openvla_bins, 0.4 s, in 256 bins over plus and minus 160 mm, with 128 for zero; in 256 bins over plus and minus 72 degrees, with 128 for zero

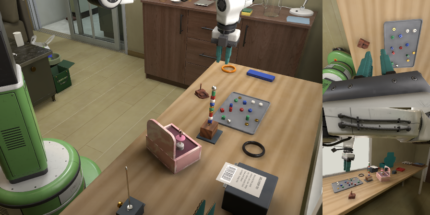R 244 -190 1110, 4 76 64, 90 25 -35, 23. Base. Camera 1413, 0 -83 -56

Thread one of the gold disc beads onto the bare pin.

147 143 139 136 153 139 64 128 128 128
